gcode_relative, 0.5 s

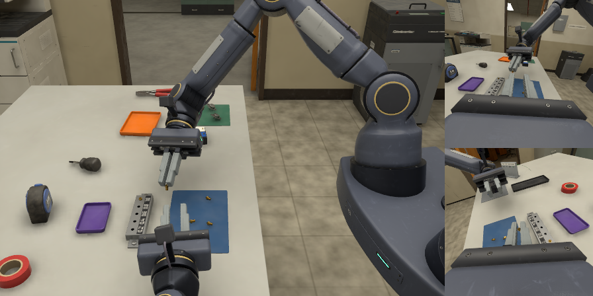R 555 -182 87, 32 84 -43, 91 -40 -11, 7. L 548 -42 115, -10 -100 0, -100 10 1, 19. Camera 572 506 585, -17 -83 -53, -98 19 0

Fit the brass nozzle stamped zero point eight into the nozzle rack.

T1 G91 G1 X31.8 Y-12.5 Z-15.1 A-13.4 B3.1 C-14.2 S0.0
T2 G91 G1 X0.0 Y-0.1 Z0.0
